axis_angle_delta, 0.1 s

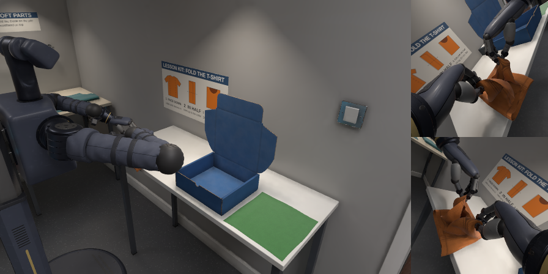R 446 -58 927, 29 26 -92, 68 62 39, 0, tips 17 47 121, 24 58 125, 4 55 124, -13 51 121, -28 53 109. L 455 57 927, 29 -26 -92, -69 61 -39, 0, tips 16 -47 121, 20 -60 125, 3 -55 123, -13 -53 122, -28 -54 109. Base. Camera -173 -1077 1549, 64 63 -44, 71 -71 1

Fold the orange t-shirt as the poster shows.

right position: 1.3 -0.1 1.7; rotation: 0.73 -0.69 0.01 0.7; thumb: 0.3 2.3 -1.3; index: -0.4 -1.9 -0.8; middle: 0.0 -0.7 -0.3; ring: 0.0 0.0 0.0; little: 0.0 0.0 0.0
left position: 1.4 -0.1 1.7; rotation: -0.73 -0.68 0.00 0.7; thumb: 0.3 -2.3 -1.3; index: 0.0 2.0 -0.8; middle: 0.1 0.6 -0.3; ring: 0.0 -0.1 0.0; little: 0.0 0.0 0.0
base: 0.0 0.0 0.0
